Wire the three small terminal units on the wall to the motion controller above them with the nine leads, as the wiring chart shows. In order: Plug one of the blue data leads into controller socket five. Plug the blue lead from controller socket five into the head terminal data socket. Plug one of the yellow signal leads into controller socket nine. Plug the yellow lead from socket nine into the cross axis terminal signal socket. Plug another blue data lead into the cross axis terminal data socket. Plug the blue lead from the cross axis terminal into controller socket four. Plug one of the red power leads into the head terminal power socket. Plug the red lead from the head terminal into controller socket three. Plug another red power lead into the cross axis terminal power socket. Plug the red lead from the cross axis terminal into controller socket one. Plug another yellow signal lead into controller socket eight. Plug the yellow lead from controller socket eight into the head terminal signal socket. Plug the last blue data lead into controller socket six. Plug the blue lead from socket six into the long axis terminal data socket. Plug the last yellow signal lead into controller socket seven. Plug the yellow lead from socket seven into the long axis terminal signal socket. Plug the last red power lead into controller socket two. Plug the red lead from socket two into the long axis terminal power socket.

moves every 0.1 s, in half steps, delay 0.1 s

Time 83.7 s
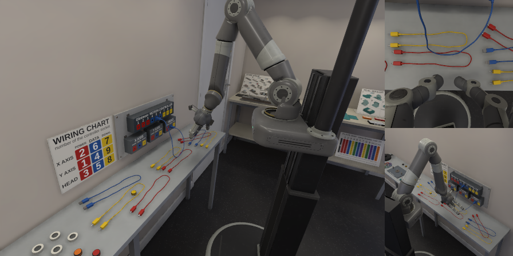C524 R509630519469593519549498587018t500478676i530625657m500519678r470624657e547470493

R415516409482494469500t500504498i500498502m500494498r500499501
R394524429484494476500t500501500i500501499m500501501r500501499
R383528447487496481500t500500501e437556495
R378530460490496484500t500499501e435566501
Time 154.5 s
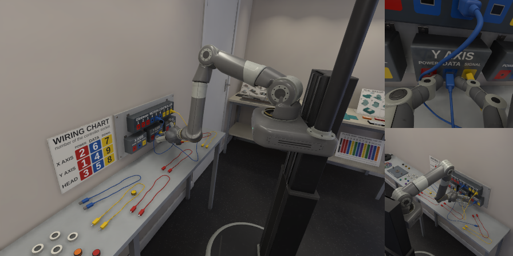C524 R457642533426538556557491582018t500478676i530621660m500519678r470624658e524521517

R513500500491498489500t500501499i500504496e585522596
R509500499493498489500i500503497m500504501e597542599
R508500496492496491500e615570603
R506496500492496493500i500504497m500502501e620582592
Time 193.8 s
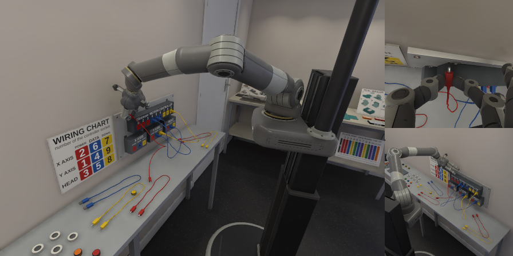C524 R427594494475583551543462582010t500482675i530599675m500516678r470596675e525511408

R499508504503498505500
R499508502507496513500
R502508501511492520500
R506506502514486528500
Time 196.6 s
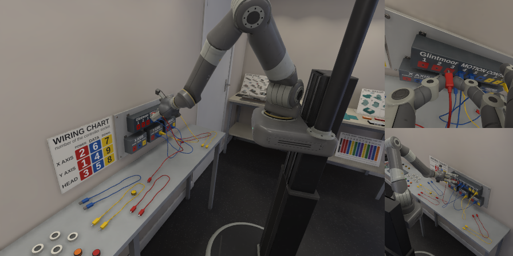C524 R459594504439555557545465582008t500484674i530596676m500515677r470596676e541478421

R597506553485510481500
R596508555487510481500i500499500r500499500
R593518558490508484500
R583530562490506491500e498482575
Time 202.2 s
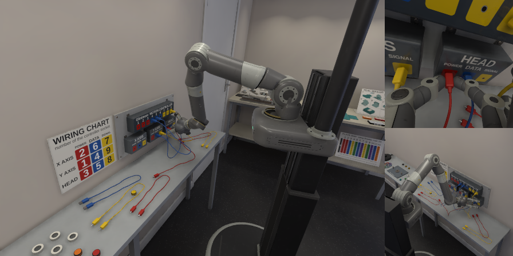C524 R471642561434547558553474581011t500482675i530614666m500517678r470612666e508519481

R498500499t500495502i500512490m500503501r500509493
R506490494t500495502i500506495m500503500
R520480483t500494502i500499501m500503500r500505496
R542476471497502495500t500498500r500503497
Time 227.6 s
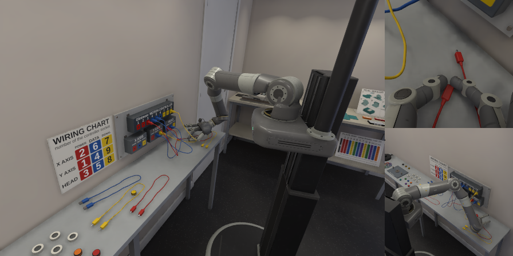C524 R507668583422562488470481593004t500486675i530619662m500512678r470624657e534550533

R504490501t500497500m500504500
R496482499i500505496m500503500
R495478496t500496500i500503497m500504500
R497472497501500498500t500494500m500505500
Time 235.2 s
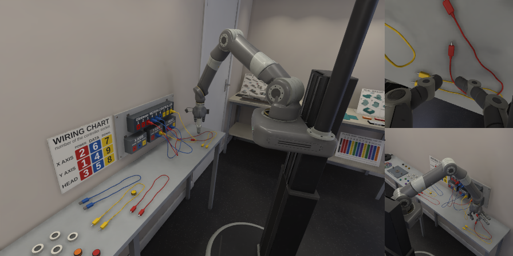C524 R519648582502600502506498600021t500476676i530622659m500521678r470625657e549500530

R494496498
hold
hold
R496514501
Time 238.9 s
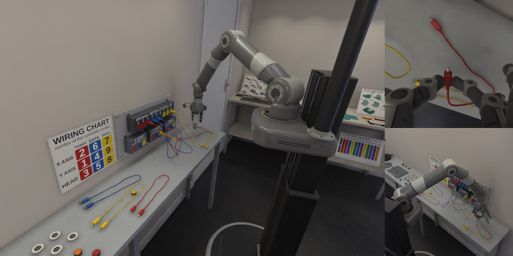C524 R514641590496600502513499599010t500480675i530600674m500514678r470597676e552499532

R522386538500512508500
R522386538500512508500
R524386539500512508500
R524386539500512506500
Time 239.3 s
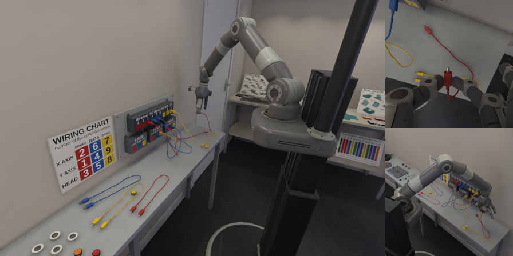C524 R519615598489599503522499597010t500480675i530595676m500514678r470595676e562485527

R522386538502510507500
R522386536502510507500
R524386537501512509500
R522386538501512509500
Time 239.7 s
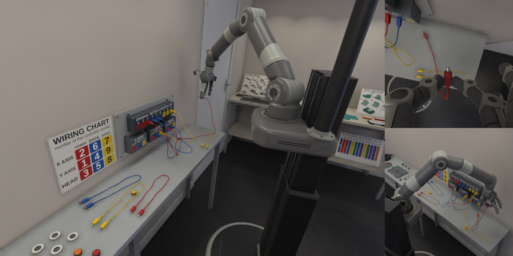C524 R523592606485599506530499596010t500480675i530595676m500514678r470595676e570476522

R524386539502512507500
R522388536502512507500e528484492
R522388536502512507500
R522390536502510507500
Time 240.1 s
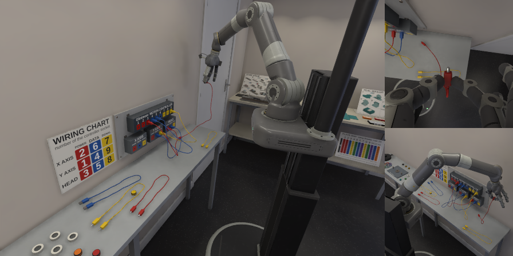C524 R528567614479597509539500592010t500480675i530595676m500514678r470595676e576471518

R519400533502510507500
R514420528502508507500
R506462514503506505500
R498504499501506503500
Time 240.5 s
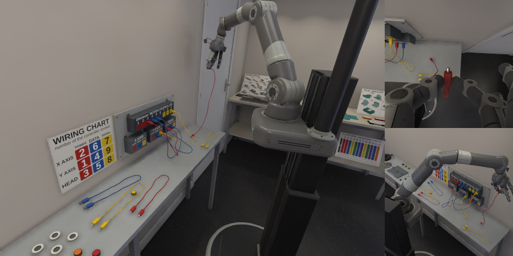C524 R533543622475596513546500589010t500480675i530595676m500514678r470595676e579470518

R485534481499504502500
R477548468499502504500
R467550452494504506500
R461548438491504510500
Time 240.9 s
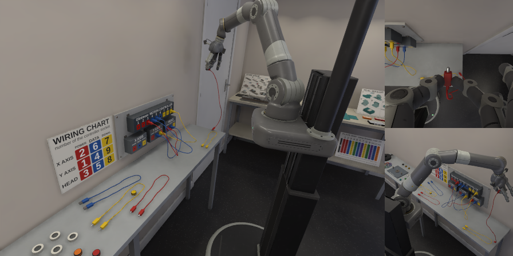C524 R531547619472595514549501587010t500480675i530595676m500514678r470595676e579468516

R454544431490506512500
R452542426488506513500
R452542424488506513500
R452544426488508513500
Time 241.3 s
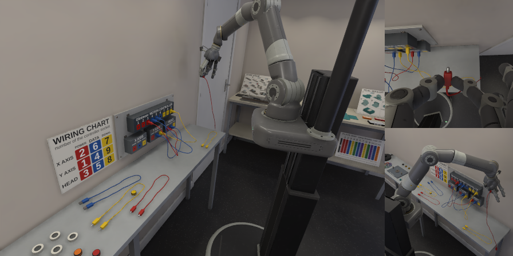C524 R520557604465593508553513584010t500480675i530595676m500514678r470595676e579465510

R450544426488508513500
R450544426488506513500
R451544430490506512500
R448544438490506512500
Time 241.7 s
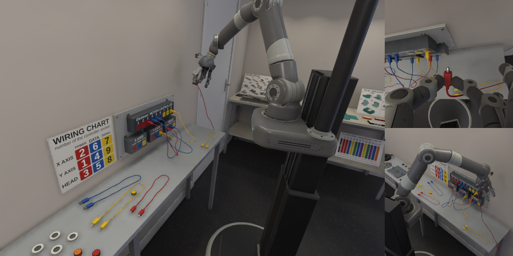C524 R509567588456590502555526579010t500480675i530595676m500514678r470595676e578462506

R442544451490506512500e492508512
R441546469493506508500e487516523
R441544488494504506500
R441540502
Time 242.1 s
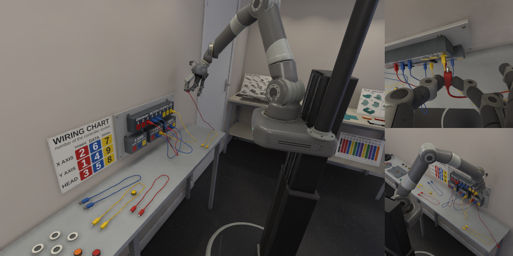C524 R497576577450586499557534575010t500480675i530595676m500514678r470595676e576464508

R445536514
R448532519
R453528523501502503500
R460524521
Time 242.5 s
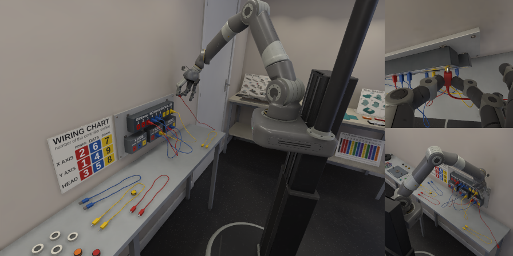C524 R483585579448585497557537574010t500480675i530595676m500514678r470595676e568471515

R470518516
R480512511
R490504505
R499502502500500500500
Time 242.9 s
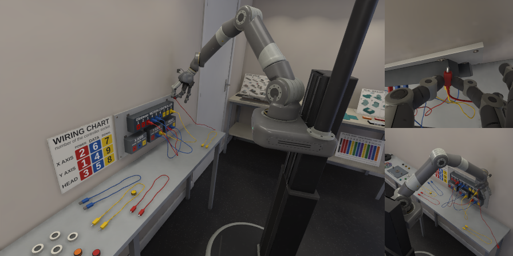C524 R476590583447585498557537574010t500480675i530595676m500514678r470595676e563477519

hold
hold
hold
hold
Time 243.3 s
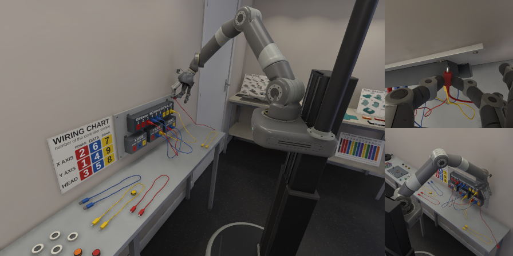C524 R476590583447585498557537574010t500480675i530595676m500514678r470595676e563477520

hold
hold
hold
hold
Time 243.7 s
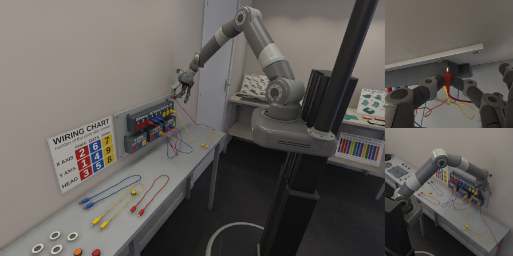C524 R476590583447585498557537574010t500480675i530595676m500514678r470595676e563477520

hold
hold
hold
hold
hold
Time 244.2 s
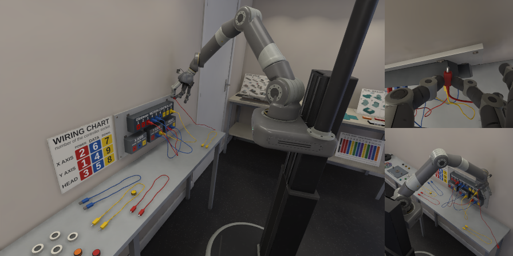C524 R476590583447585498557537574010t500480675i530595676m500514678r470595676e563477520

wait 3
R494508498499504502500
R490518497499506502500t500506498i500499500m500491497
R493518496500504500500m500492497
R495510496t500505498
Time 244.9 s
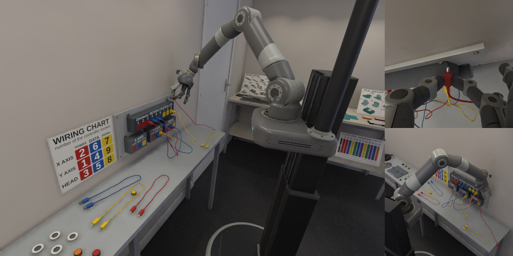C524 R475592583447585499558538572010t500480675i530595676m500514678r470595676e563478520

R496506499
R496506501
R495506503m500493497
R493506502
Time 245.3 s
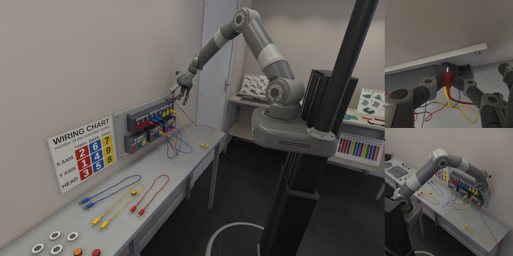C524 R474594583447585499559538572010t500480675i530594676m500514678r470595676e562479520

R494508500505502506500
R496508499509506511500
R501504496512510516500
R500504494514510521500
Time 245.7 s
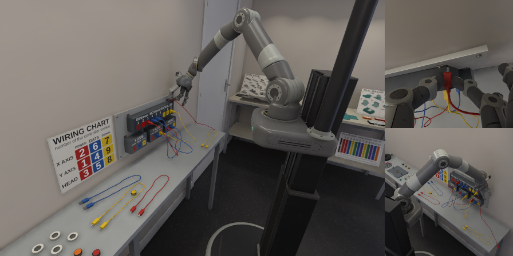C524 R472595583443582503559538572011t500480675i530594676m500514678r470595676e563479521

R501506496517510520500
R503506499514508515500
R501508496509506511500
R500512494507506511500
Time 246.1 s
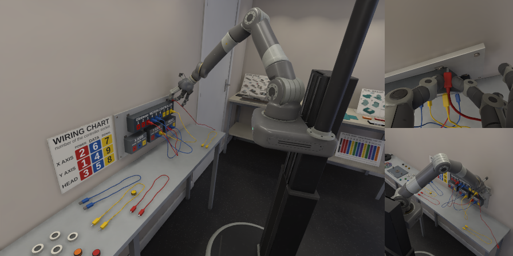C524 R473596583434573516559537572010t500480675i530594676m500514677r470595676e577479527

R499506496507506511500
R501508496505504510500
R501502498507504511500e602600569
R500502500510506514500
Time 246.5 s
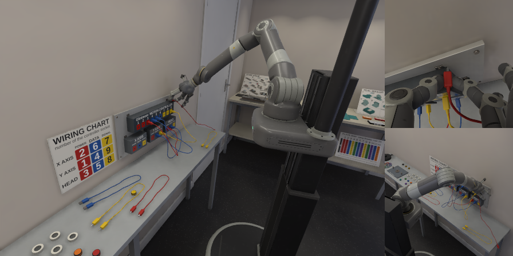C524 R473597582430567523559537572010t500481675i530594676m500514677r470595676e596491541

R499502502512506516500
R499500502511508518500e564614537
R498502499513510519500e549604526
R497504497516510522500e543622522
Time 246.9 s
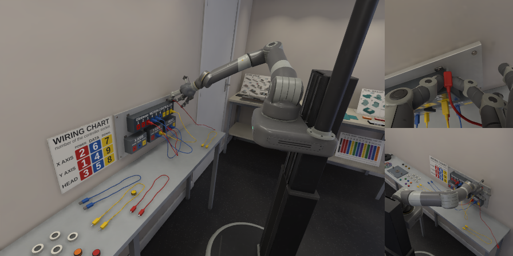C524 R473597582425559530559537572010t500481675i530594676m500514678r470595676e614515552

R499506497521512526500e541636517
R499504497518512522500e529608509
R498502499508506513500
hold
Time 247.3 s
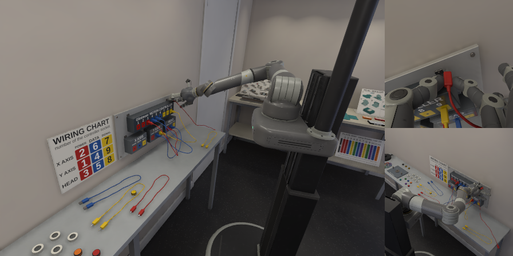C524 R473597582420540545559537572011t500481675i530594676m500514678r470595676e621538555

R499500497
hold
hold
hold
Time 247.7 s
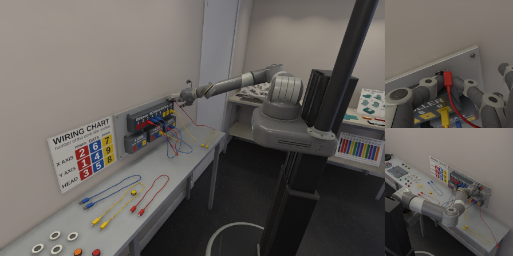C524 R472597582420538546559537572011t500481675i530594676m500515678r470595676e622541555

hold
hold
hold
hold
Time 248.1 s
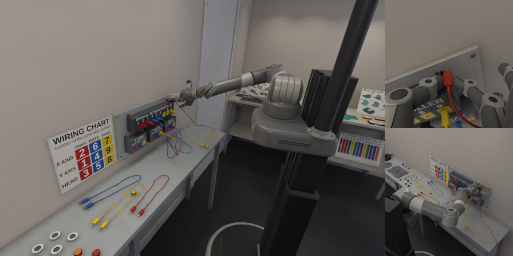C524 R472597582420538546559537572011t500481675i530594676m500515678r470595676e622541555

hold
R510494495
R521486488t500511496i500506498m500481492r500505497
R536480473499500496500t500521491i500508497m500467482r500507496
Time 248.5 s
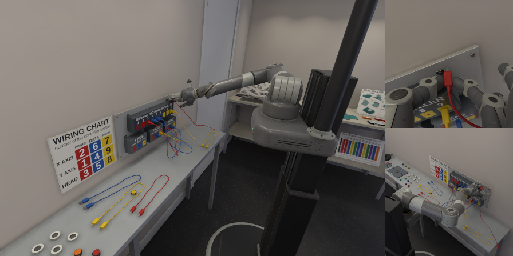C524 R473597582420538545558537572011t500481675i530594676m500514678r470595676e623540555

R547480458499496489500t500529485i500504498m500457472r500504498
R546490439501492477500i500499501r500499500e516414482
R545502424501490469500i500496502m500457472r500496502
R543508417501492465500i500496502
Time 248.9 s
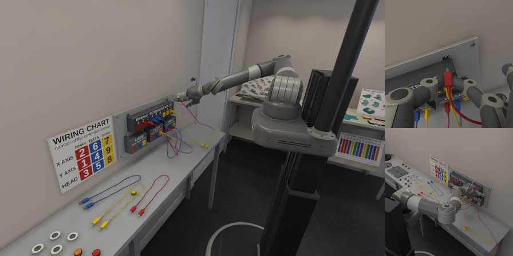C524 R483593570423548542560530574008t500482674i530599674m500513677r470599674e628528552

R543508417499492462500r500497502
R542512413500492460500
R542520404505494458500e417370445
R534530406511496459500e399404454
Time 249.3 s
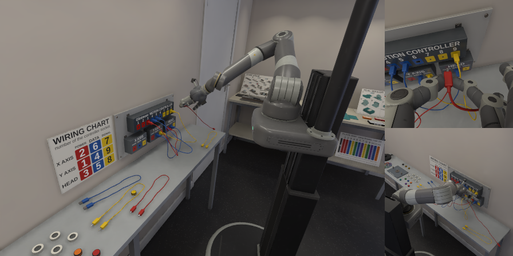C524 R493596551437567539561513578008t500482674i530596676m500513677r470595676e620499543

R518544422518498468500e384454481
R505554437525498474500e375502505
R494560452529498482500e369544522
R483566467534496492500e365574529
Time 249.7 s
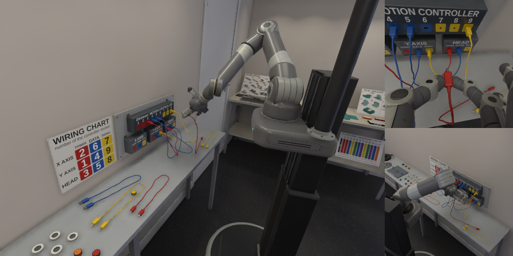C524 R497607535451573548560487579008t500482674i530596676m500513677r470595676e597489540

R473570479536494499500e361594522
R460574486537492501500e362608512
R447580494539490502500e368620499
R437570506530492503500e390590483
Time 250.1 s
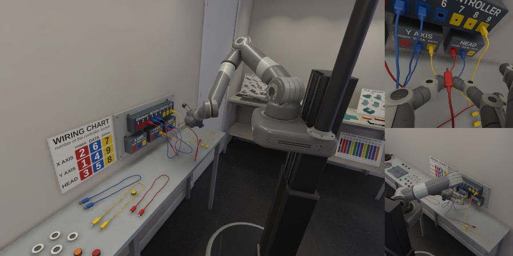C524 R490622531449558563555465576008t500482674i530596676m500513677r470595676e568509545

R432548517516494503500e429548478
R431530518506498500500e455528482
R434522511e465524485
R438516491
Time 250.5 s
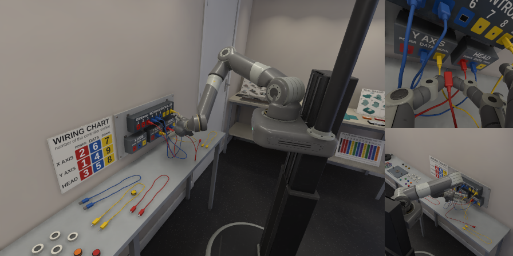C524 R475632535447550568553457573008t500482674i530596676m500513677r470595676e550523542

R450512466
R460508452
R463508451e463524478
R466516462
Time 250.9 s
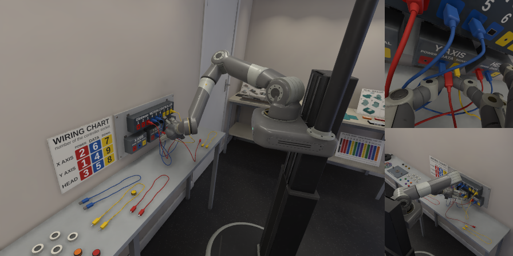C524 R465635529447550568553457573008t500482674i530596676m500513677r470595676e541528537

R470526476
R476528488
R484526497
R492518500
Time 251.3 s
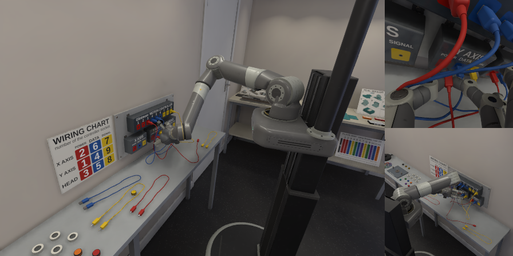C524 R459640523447550568553457573008t500482674i530596676m500513677r470595676e535534533

hold
R498500499
hold
hold
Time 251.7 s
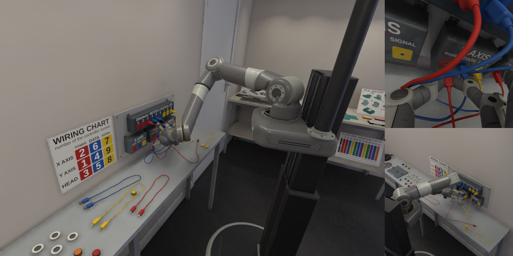C524 R457642523447550568553457573008t500482674i530596676m500513677r470595676e534536532

hold
hold
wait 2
R497502501501496503500
R497502503503494505500
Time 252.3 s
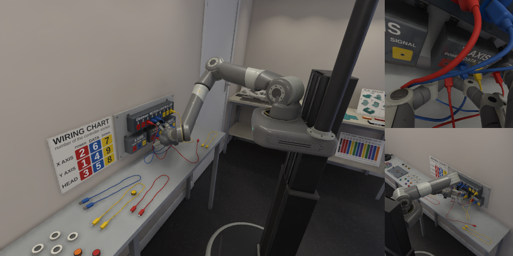C524 R457642523447550568553457573008t500482674i530596676m500513677r470595676e534536532

R496502505505496506500
R494502505505496506500
R492502504503494505500
R492500504503496505500
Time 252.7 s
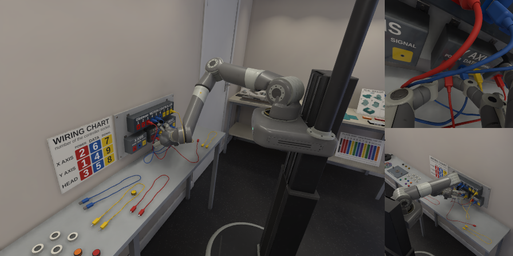C524 R456642524442546567552457574008t500482674i530596676m500513677r470595676e534537532

R492500506
R491500503
R491500503
R490498505e503504503
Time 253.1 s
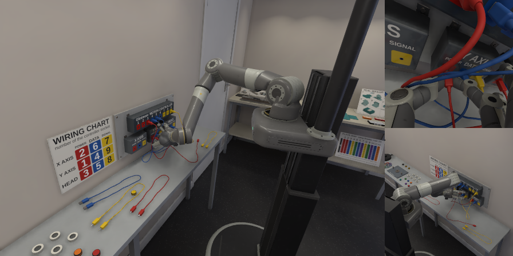C524 R455642525440544567551458575008t500482674i530596676m500513677r470595676e534538532

R486496506
R485496508
R482496509
R480496511
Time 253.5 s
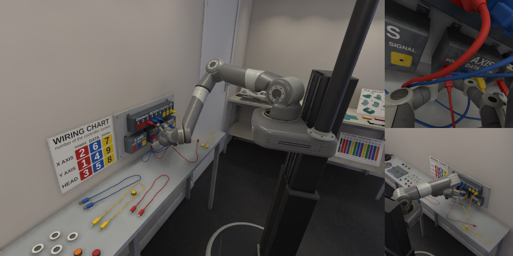C524 R454643525440545566551458575008t500483674i530596676m500514677r470595676e534538533

R477496512
R475496513
R497502501500500500500
hold
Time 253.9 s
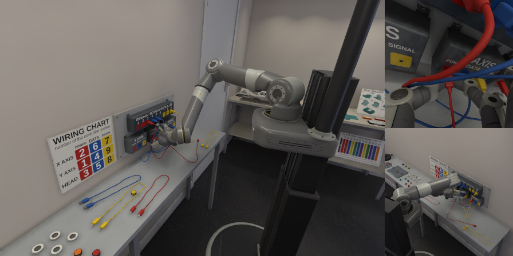C524 R453643525440545566551458575007t500484673i530596676m500514677r470595676e534538532

hold
hold
hold
hold
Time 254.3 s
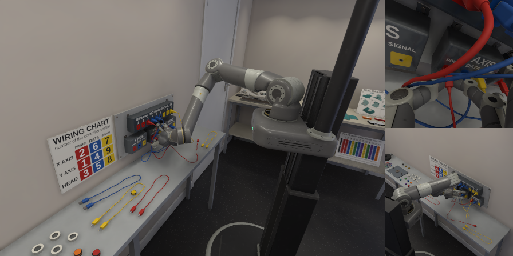C524 R454643525440545566551458575008t500483674i530596676m500514677r470595676e534538532

R488500505
R481500509
R476500511500502500500
R471500514
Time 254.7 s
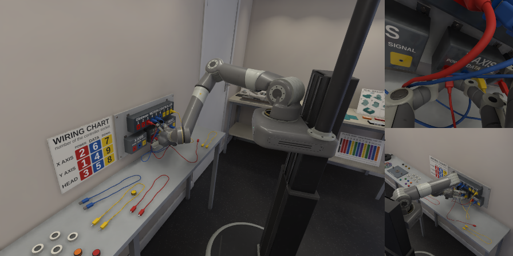C524 R453643525441546566551458575008t500484673i530596676m500514677r470595676e534538532

R466500516
R462498520
R462498522
hold
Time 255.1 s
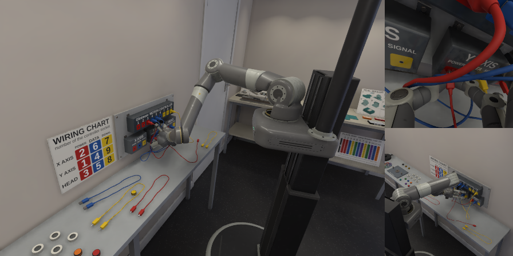C524 R452644525442546567552458574007t500485672i530596676m500516677r470595676e533538531

R466496521501500503500
hold
hold
hold
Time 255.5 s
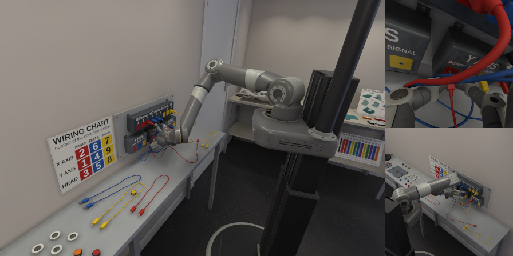C524 R452644526442546567552458574007t500486672i530596676m500516677r470595676e533538531

R476496516
R484496512
R489496509
R494496506500500500500
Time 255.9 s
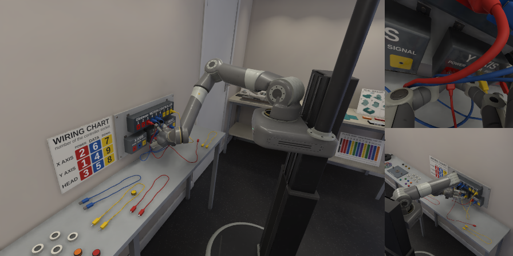C524 R452644526442546567552458574007t500486672i530596676m500516677r470595676e533538531

R492498506496502492500e505490504
R488498505492506485500
R488498505489508482500
R486500504489508482500
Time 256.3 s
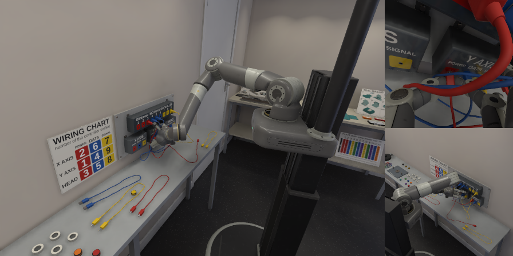C524 R452643525448553567551457575007t500485672i530596676m500516677r470595676e533536531

R486500506493504487500
R482502509
R480502511
R477502512
